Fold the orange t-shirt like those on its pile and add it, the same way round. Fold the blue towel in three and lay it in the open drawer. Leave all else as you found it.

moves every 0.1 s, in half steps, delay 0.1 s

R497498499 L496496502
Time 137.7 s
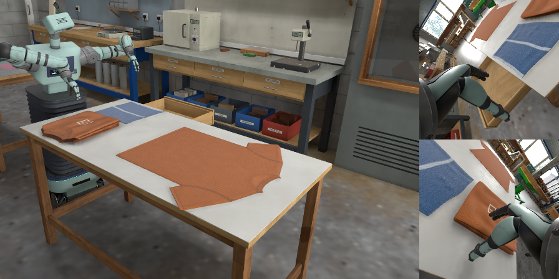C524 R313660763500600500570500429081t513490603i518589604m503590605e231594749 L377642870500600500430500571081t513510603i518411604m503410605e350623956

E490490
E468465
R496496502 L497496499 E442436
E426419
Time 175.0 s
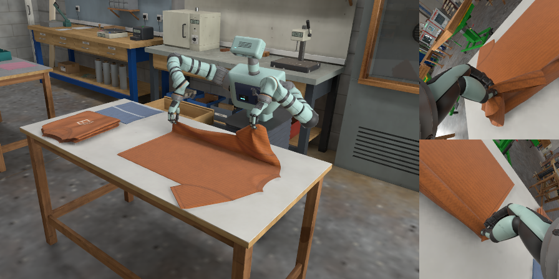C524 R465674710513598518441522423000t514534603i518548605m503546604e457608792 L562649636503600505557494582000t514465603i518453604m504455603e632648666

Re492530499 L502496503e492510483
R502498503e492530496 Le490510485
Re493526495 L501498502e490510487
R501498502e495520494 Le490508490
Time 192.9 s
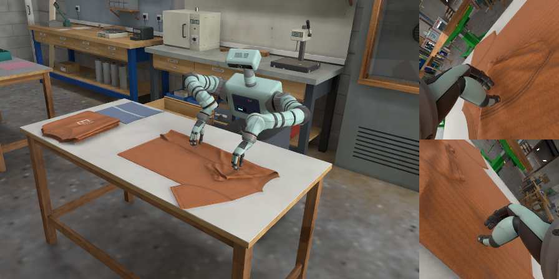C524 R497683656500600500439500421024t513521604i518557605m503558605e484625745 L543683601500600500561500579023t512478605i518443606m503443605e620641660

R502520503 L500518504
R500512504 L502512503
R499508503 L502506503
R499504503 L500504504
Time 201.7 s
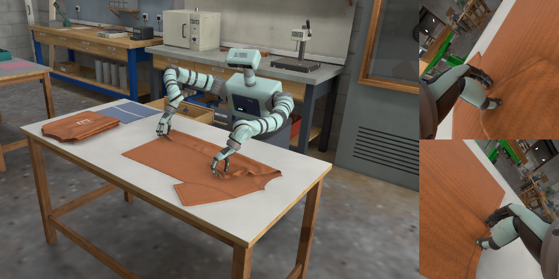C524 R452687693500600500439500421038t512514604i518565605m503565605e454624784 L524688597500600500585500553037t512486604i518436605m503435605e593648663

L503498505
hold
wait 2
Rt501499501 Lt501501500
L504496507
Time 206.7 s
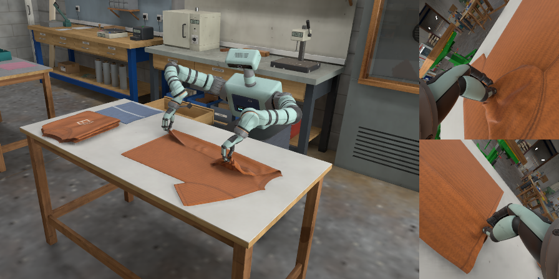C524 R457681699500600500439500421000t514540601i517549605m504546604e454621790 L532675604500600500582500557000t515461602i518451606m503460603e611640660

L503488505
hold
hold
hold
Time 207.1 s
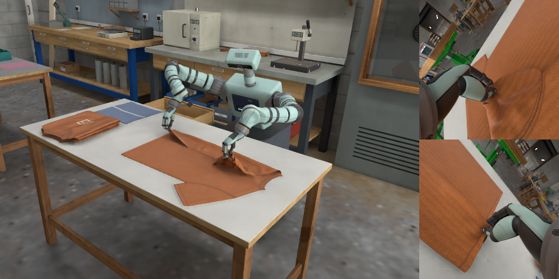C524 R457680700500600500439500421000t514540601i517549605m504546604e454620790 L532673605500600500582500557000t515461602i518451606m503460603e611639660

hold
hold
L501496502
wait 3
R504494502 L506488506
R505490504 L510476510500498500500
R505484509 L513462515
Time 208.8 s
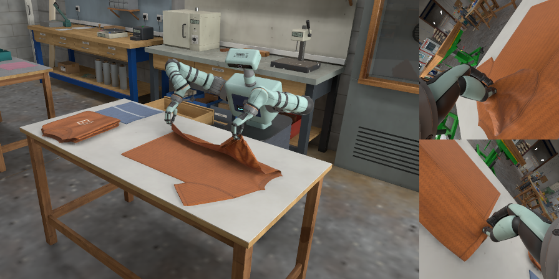C524 R460674704500600500439500421000t514540601i517549605m504546604e454617794 L542653615500600500578500562000t515461602i518451606m503460603e624629663

R508488514 L533468539502490499500
R510488513 L534470540502488499500
R510488513 L534474540500488500500
R510490513 L534480540500490500500
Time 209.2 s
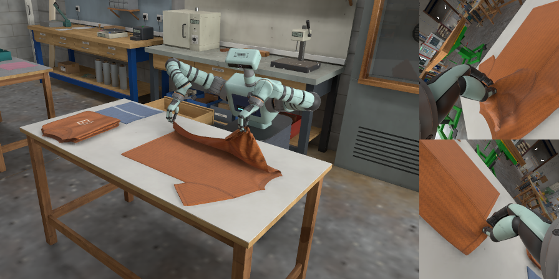C524 R462672706500600500439500421000t514540601i517549605m504546604e455616797 L549647623500600500573500568000t515461602i518451606m503460603e632625666

R510492513 L532486540502492499500
R510494513 L531490538502492499500
R510496513 L529492539502494499500
R510496513 L529494539502496499500
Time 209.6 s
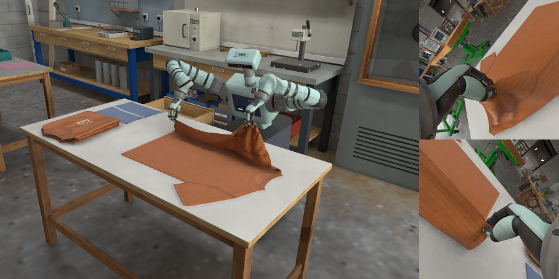C524 R464670709500600500439500421000t514540601i517549605m504546604e455616798 L556644631499600500568501573000t515461602i518451606m503460603e641624669

R509494511 L528494537502496499500
R506496510 L521496529502496499500
R505496509 L514496520
L506496510500498500500
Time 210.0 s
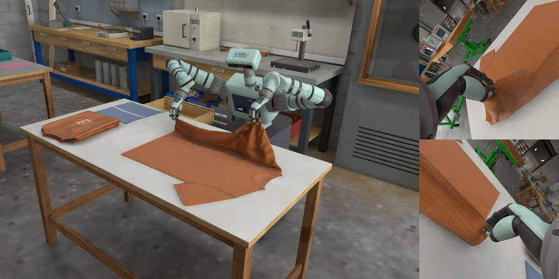C524 R466670711500600500439500421000t514540601i517549605m504546604e455615800 L562644639500600500566500576000t515461602i518451606m503460603e647623672

hold
hold
hold
hold
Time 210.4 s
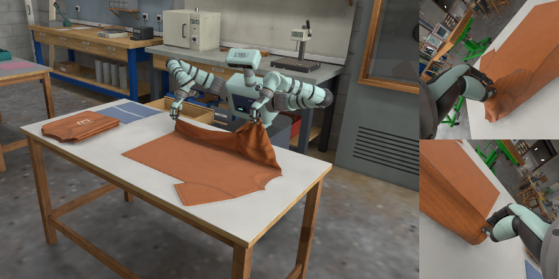C524 R466670711500600500439500421000t514540601i517549605m504546604e455615800 L563644640500600500565500576000t515461602i518451606m503460603e648623672

hold
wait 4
R503498505 L507500508
R504500507 L512502514500498500500
R507500512 L518506520500496500500
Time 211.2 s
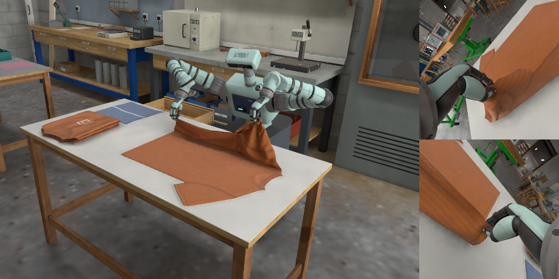C524 R466670711500600500439500421000t514540601i517549605m504546604e455615800 L563644640500600500565500576000t515461602i518451606m503460603e648623673

R511502515 L524510526500494500500
R512504516 L528514530500492500500
R513504518 L532516532502490499500
R514504520 L533516534502490499500
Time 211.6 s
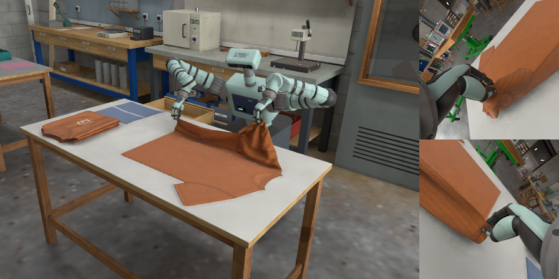C524 R468671714500600500439500421000t514540601i517549605m504546604e454616802 L568647645500600500561501579000t515461602i518451606m503460603e654624676

R514504520 L531514535500490500500
R513504518 L530514533500492500500
R511504515 L527512528502494499500
R509502511 L520508519502494499500
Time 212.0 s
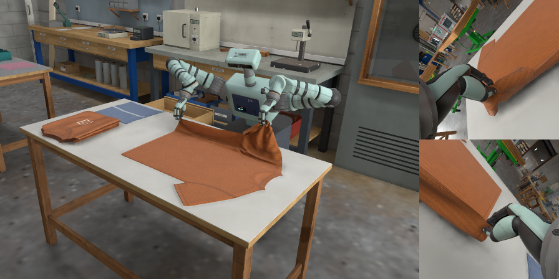C524 R471673718500600500439500421000t514540601i517549605m504546604e454616804 L575651652499600500555501583000t515461602i518451606m503460603e661625681

R506500506 L513504511
R502498503 L505500504
R498498501502500499500 L498496497
R496496498 L491494489500502500500
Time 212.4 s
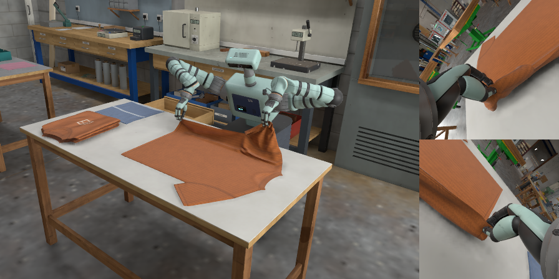C524 R472674719500600500439500421000t514540601i517549605m504546604e454616805 L578653655500600500553500585000t515461602i518451606m503460603e663625683

R494496494501500497500 L487494485500504500500
R493496492502500496500 L484494479500506500500
R492496491503500498500 L479494475500508500500
R491494489503500498500i499477488 L477494472498508501500
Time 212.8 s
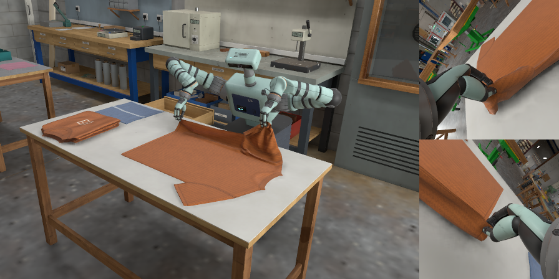C524 R471673718502600502439502421000t514540601i517549605m504546604e454616803 L575652651500600501556499583000t515461602i518451606m503460603e661625680

R490494487502500496500 L476494470498508501500
R489494488502500496500 L476494470500508500500
R490496490505500497500 L474494471498508501500
R491496489505500497500 L475496473498508501500e472496484
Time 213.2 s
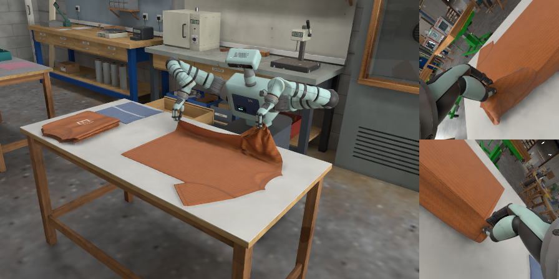C524 R469673715504600505439506421000t515540601i518548605m504546604e454616801 L570652644500600501561499579000t515461602i518451606m503460603e655625676

R491496489503500498500 L477496472498508501500
R490498490503500498500 L477498472499510498500
R490500490504500495500 L477504472501510497500
R490502487504500495500 L474508471502510496500
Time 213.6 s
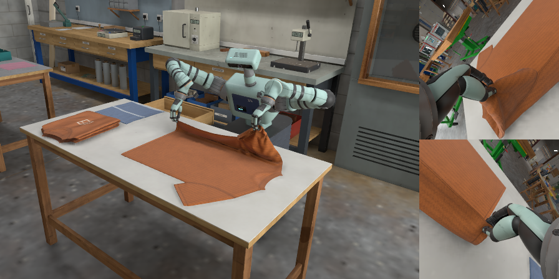C524 R466673712506599508439511421000t515540601i518548605m505546604e455616798 L564652637501600501566499575000t515461602i518451606m503460603e650625673

R490504487504500495500 L473512469504510495500
R490504490507500496500 L473516469504510495500
R490504490507500496500 L472520470504512495500
R491506489506500494500 L473522469506512494500
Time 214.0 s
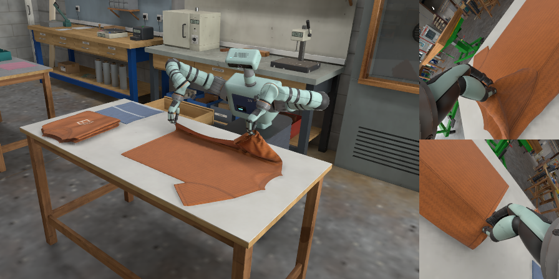C524 R464674709510599513440517422000t515540601i518548605m505546604e455617794 L558655630505600504572494569000t515461602i518451606m503460603e642626669

R491508489506500494500 L473522469505510493500
R490508490505500497500 L475524473505510493500
R491506492505500497500 L476524474504508495500
R492506491504500495500 L479524475502508496500
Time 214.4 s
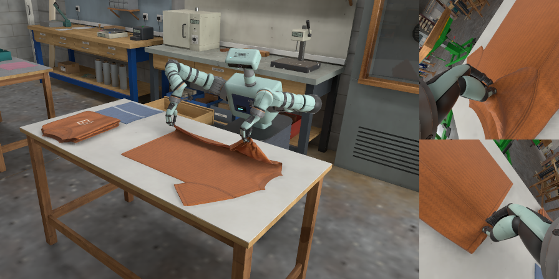C524 R462677706514597518441523423000t515540601i518548605m505546604e455618790 L552661623511599509577486562000t515461602i518451606m503460603e632629664

R492508491504500495500 L480526477501508495500
R492510491505500497500 L479530480503506494500
R493510492505500497500 L478532478503506494500
R493510492504500495500 L481534479501506495500
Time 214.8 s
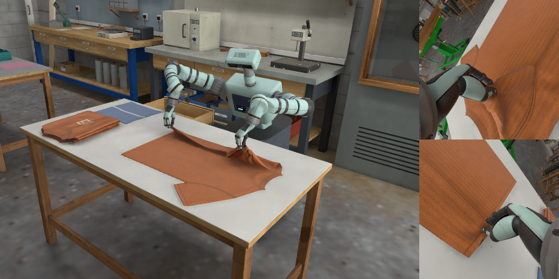C524 R460679704517596522441528424000t515541601i518548605m505546604e455619786 L548668617515598512580481557000t515461602i518451606m503460603e623632662

R492508493502500496500 L482534480502506496500
R494508494503500498500 L482530485501504497500
R495506496503500498500 L486524487501504497500e461512499
R496504498e506500483 L491516492501504497500
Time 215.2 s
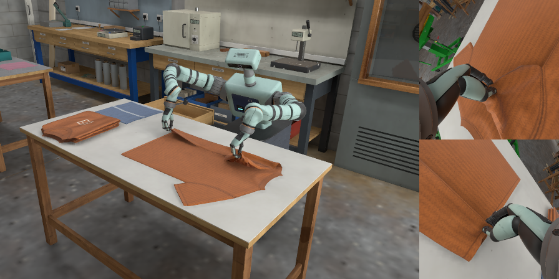C524 R459682701520595525442532425000t515541601i518548605m505546604e456621783 L543676612519597513581476553000t515461602i518451606m503460603e614636661

R499502498502500499500e505500485 L495508496
L498504501
L501500502
hold
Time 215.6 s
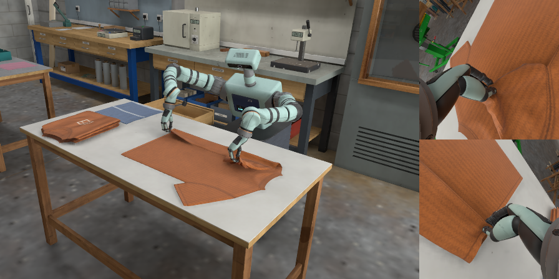C524 R458683701521594527443534425000t515541601i518548605m505546604e456621781 L542679610521597514582475552000t515461602i518451606m503460603e610637661

hold
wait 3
R502500503 L498500501
R502502503 L497506499
R499504503 L495514496
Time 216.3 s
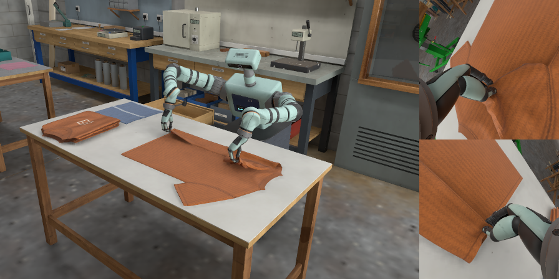C524 R458683701521594527443534425000t515541601i518548605m505546604e456621781 L542679610521597513582475552000t515461602i518451606m503460603e610637661

R501506502 L494516494
R502506503 L494514497
R502504503 L496508498t503471482
Rt501517491i498482492m499493497 L497502499t501479488i498522489m501503497
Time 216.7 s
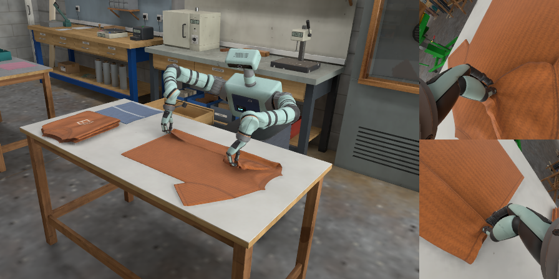C524 R458685701521594527443534426000t515541601i518548605m505546604e456622781 L540683608521597514582475552000t515461602i518451606m503460603e607640660

Rt499500500i499494498m499500500 L498498501t499495498i499511496m501497501
R501494502t498487503i499503500m499506501 L498496501t498511502i499498499m500489502
Rt497487503i499502500m500505501 L500494500t497509503i499502499m500492503
R501494502t498481503i499508500m500510501 L501494502t497516502i499496499m500487502
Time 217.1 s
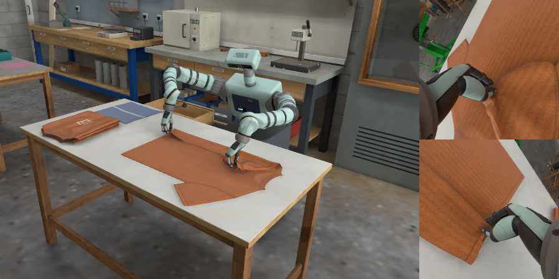C524 R458685701521594527443534425000t514537602i518549605m503548604e456622781 L539684607521597514582475552000t515463603i518450606m504457603e606640660

R502494503t499492502i500504501m500504501 L502494503t498507501i500498500m500496501
R502492503t500492500i500507500m500507500 L502492503t500508500i500493500m500493500
R501490502t500499500i500502500m500502500 L502490503t500501500i500498500m500500499
R502486503497500502500t500495500i500506500m500506500 L503486505498498501500t500505500i500493500m500495500
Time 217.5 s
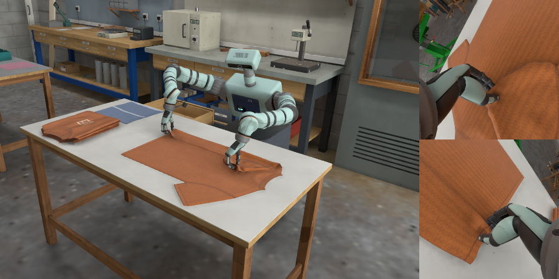C524 R458684701521594527443534425020t512523605i518555605m503556605e456622781 L539683607521597514582475552015t512475605i517448605m504446606e606640661

R501478506494500506500t500498500i500502500m500502500 L504478507498496504500t500501500i500498500m500499500
R503466510491500508500t500495500i500505500m500505500 L506468510495494507500t500506500i500493500m500493500
R504458511487500510500t500498500i500501500m500501500 L508460514492492509500t500501500i500499500m500499500
R504452511484500512500t500496500i500504500m500504500 L509454516493490511500t500507500i500494500m500494500
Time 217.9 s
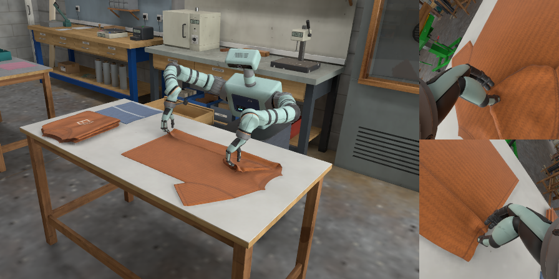C524 R458680702517596523442529424028t512519605i518560605m503560605e456619784 L540679608518598512581479555023t512478605i517443605m504443605e609638661

R502450512482500513500t500498500i500502500m500502500 L509452516494490513500t500502500i500499500m500499500
R502452512483500514500t500496500i500504500m500504500 L506454515491490512500t500506500i500494500m500494500
R502456512485500513500t500498500i500502500m500501500 L506458515493490511500t500501500i500499500m500499500
R502468508489500509500t500496500i500504500m500503500 L506468510495492507500t500505500i500495500m500495500
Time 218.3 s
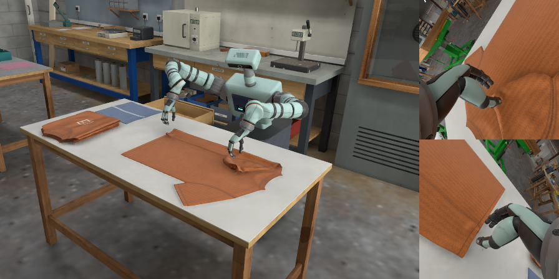C524 R458670703508599510439512421035t512516605i518563605m503564605e456616792 L541670611508599506578490562032t512483605i517438605m504438605e618634661

R503478505493500504500 L504478507496496505500
R502488503497500502500i500502500 L503488505499498503500
hold
hold
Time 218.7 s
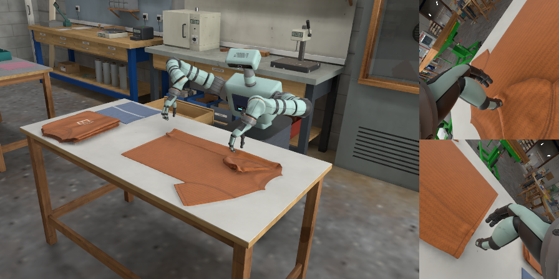C524 R459665704503600503439505421042t512512605i518567605m503566605e456614795 L542665612504600503576495565041t512487605i518434605m504434605e622632662

L501494502
R502482503e500494496 L502480503498500501500e491496500
R503462505498500501500e503482498 L503462505t501500500e490486506
R504446507e507466501 L504446507498500501500e485474511
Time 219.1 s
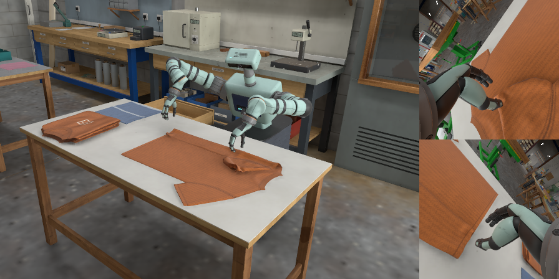C524 R459664704503600504439505421042t512512605i518567605m503567605e456614795 L542664612504600503576495565042t512488605i518433605m504433605e622632662

R504444507e510460497 L504442507e479472512
R502440503e513456495 L502438503e476468514
R500452500e510462494 L501452502e475472512
R499462498e510464494 L498462501e477474513
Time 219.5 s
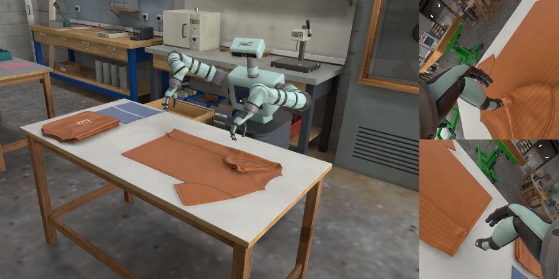C524 R459651705503600503439504421042t512512605i518567605m503567605e458604797 L542651613503600503576496565042t513488605i518433605m504433605e619624665

R497464499e510466494 L497466499e477474513
R500470500e508472493 L500470500e477480513
R500476500500500500500e508474493 L501476502e476482514
Re507482492 L499488503500500500500e476492514
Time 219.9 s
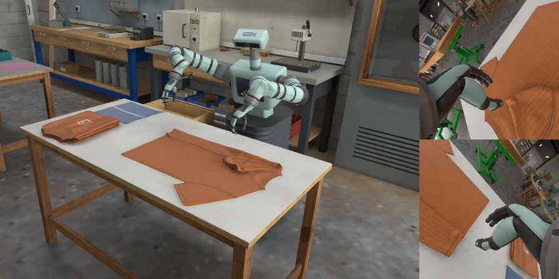C524 R459644705503600503439504421042t512512605i518567605m503567605e460596797 L542643612503600503576496565042t513488605i518433605m504433605e616618668

R501500502 L500502500e477506504
R498504501500500500500
L498500501499500498500
hold
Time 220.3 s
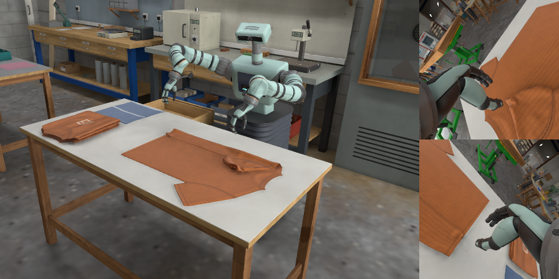C524 R459644705503600504439505421042t512512605i518567605m503567605e461595796 L542644612503600504576495565042t513488605i518433605m504433605e614618669

L503490505500500500500
R504492507 L508492509
R504494511 L511494515500498500500
R504496519 L517496522498496501500
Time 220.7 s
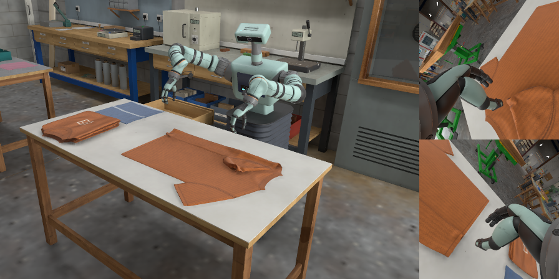C524 R458643705503600503439505421042t512512605i518567605m503567605e461594796 L542643612504600503576495565042t513488605i518433605m504433605e614618669

R503498530 L527498535499496503500
R506498543498500501500 L537498548501494502500
R507496553 L547496558500492500500
R508498558498500501500 L552496567498492501500
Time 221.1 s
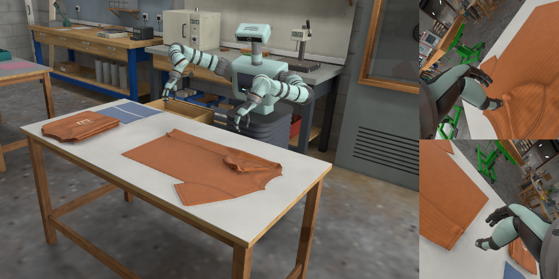C524 R459643710503600503439504421042t512512605i518567605m503567605e460594802 L547643619503600503573496568042t513488605i518433605m504433605e625619669

R508500562 L557498571499492503500
R509500564499500503500 L559500575501490502500
R509500564 L559500575501490502500
R508500562500500500500 L558500573501490502500
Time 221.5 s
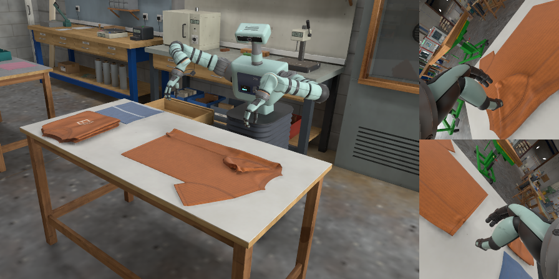C524 R461644724501600501439501421042t512512605i518567605m503567605e458594815 L559644634501600501568499573042t513488605i518433605m504433605e644616672

R506500559500500500500 L556498570502490499500
R506500554 L549498562502492499500
R506498547500500500500 L541498552501494502500
R505498536 L534498543501494502500
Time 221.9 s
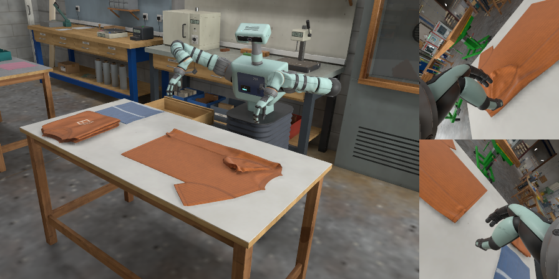C524 R462644736500600500439500421042t512512605i518567605m503567605e459595828 L570644649500600500563500578042t513488605i518433605m504433605e658610679

R503498526500500500500 L524498530
R502498515 L514498517
hold
hold
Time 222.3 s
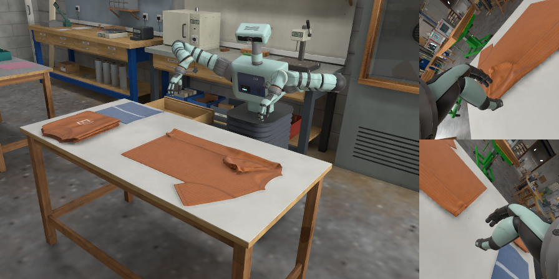C524 R462645742500600500439500421042t512512605i518567605m503567605e461595834 L575645656500600500561501579042t513488605i518433605m504433605e664607683

L501496502
hold
hold
hold
L503496501
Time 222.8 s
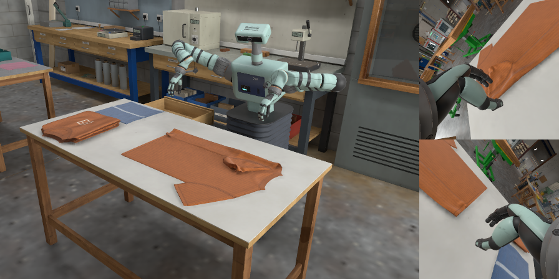C524 R462645742500600500439500421042t512512605i518567605m503567605e461595834 L576645656500600500561500579042t513488605i518433605m504433605e664607683

hold
hold
E501499
E516492
E543481
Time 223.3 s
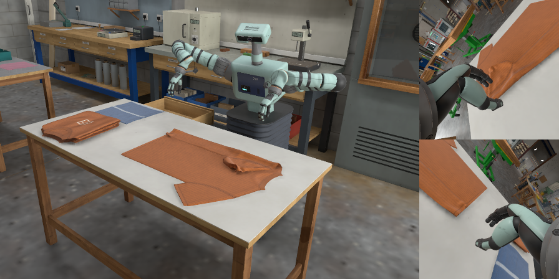C524 R462645742500600500439500421042t512512605i518567605m503567605e461595834 L576644656500600500561500579042t513488605i518433605m504433605e665606684

E570469
E582463
E572468
E545480
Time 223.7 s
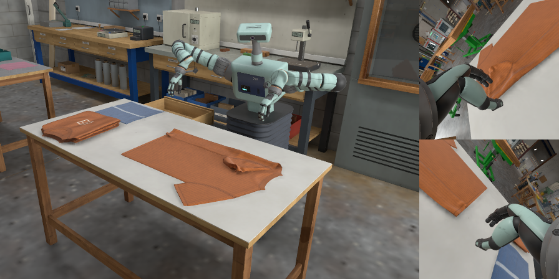C524 R462645742500600500439500421042t512512605i518567605m503567605e461595834 L576644656500600500561500579042t513488605i518433605m504433605e665606684

hold
hold
hold
hold
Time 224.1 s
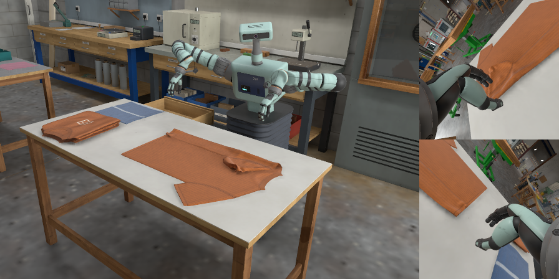C524 R462645742500600500439500421042t512512605i518567605m503567605e461595834 L576644656500600500561500579042t513488605i518433605m504433605e665606684

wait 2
E496502
E476512
E446529
E416545
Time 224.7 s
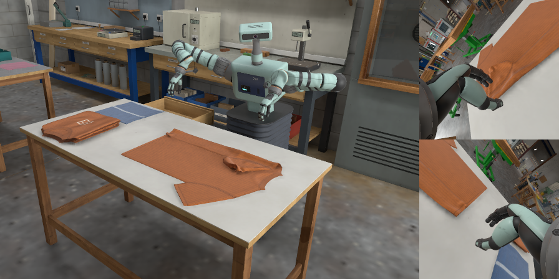C524 R462645742500600500439500421042t512512605i518567605m503567605e461595834 L576644656500600500561500579042t513488605i518433605m504433605e665606684

E400554
E405552
E429539
hold
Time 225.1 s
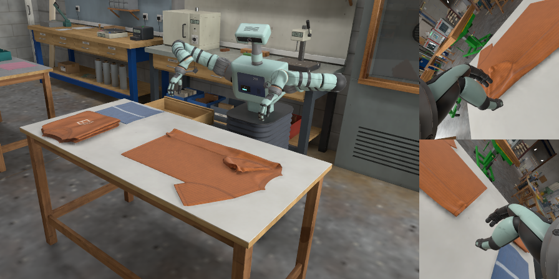C524 R462645742500600500439500421042t512512605i518567605m503567605e461595834 L576644656500600500561500579042t513488605i518433605m504433605e665606684

hold
hold
hold
hold
